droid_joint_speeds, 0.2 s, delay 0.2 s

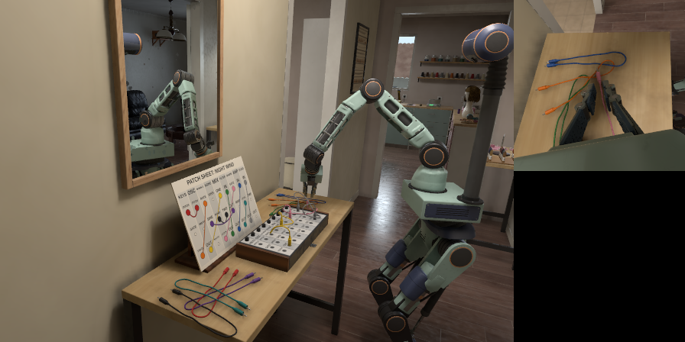R joints 17 44 24 106 -66 59 -38, 508 -154 879, -2 -58 -81, -100 4 -1, 18. Torso joints 360. Base. Camera 622 1502 1450, 8 -96 -28, -99 -9 3

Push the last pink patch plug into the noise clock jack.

[-0.25, 0.32, -0.27, -0.10, -0.31, 0.20, 0.35, 0.87, 0.001, 0.000, 0.000, 0.00]
